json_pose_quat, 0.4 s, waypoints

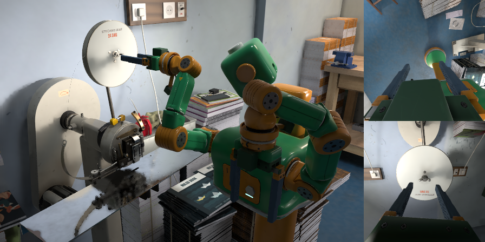R 212 -391 454, 16 -99 1, 98 16 8, 60. L 336 182 252, 0 0 -100, 0 -100 0, 80. Camera 813 495 656, -63 -69 -37, -74 68 -1
{"right": {"position": [0.212, -0.391, 0.454], "rotation": [0.560, 0.478, 0.516, -0.438], "gripper": 0.060}, "left": {"position": [0.336, 0.182, 0.252], "rotation": [0.000, 1.000, 0.000, -0.001], "gripper": 0.080}}

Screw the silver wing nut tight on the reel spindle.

{"done": true}
